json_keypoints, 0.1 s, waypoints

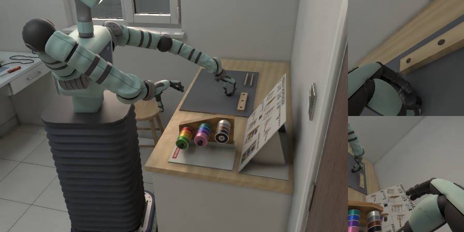R 397 -303 339, 35 36 -87, 61 61 50, 81, tips 13 -10 103, 18 89 104, 3 90 105. L 657 368 24, 1 -1 -100, -97 -26 0, 17, tips 13 -21 105, 18 -51 105, 3 -50 106. Base. Camera 517 -1325 875, -9 86 -51, 100 8 -5
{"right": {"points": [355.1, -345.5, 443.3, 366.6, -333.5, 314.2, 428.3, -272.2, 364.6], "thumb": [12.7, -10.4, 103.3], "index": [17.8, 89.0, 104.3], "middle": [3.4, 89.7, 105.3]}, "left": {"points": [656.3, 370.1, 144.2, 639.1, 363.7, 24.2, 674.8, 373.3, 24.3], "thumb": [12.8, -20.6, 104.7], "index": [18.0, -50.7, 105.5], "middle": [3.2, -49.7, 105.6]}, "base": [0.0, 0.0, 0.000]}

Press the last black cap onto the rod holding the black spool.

{"right": {"points": [355.2, -346.0, 443.1, 366.7, -334.0, 314.1, 428.5, -272.6, 364.5], "thumb": [12.6, -10.3, 103.3], "middle": [3.4, 89.6, 105.3]}, "left": {"points": [655.8, 369.1, 168.9, 645.7, 364.7, 48.9, 665.5, 370.0, 48.8], "thumb": [14.8, -44.0, 97.5], "index": [17.0, -36.0, 100.7], "middle": [4.1, -45.2, 102.3]}, "base": [0.0, 0.1, 0.001]}
